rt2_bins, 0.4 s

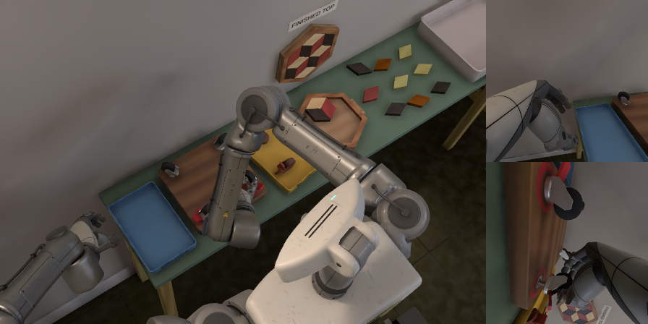R 481 -126 87, 33 -83 -44, 94 34 6, 31, tips 15 28 134, 26 77 135, 7 74 135, -11 46 60. L 506 292 163, 10 -49 -86, -98 -21 0, 52, tips 13 -17 134, 26 -84 135, 6 -85 135, -11 -43 71. Camera -68 336 1446, 38 -31 -87, -54 -84 6

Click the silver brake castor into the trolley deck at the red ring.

0 128 128 116 128 128 128 215 128 128 128 128 128 128 128 128 128 128 128 128 128 128 128 128 128 128 127 128 128 128 128 128 128 128 128 128 128 128 128
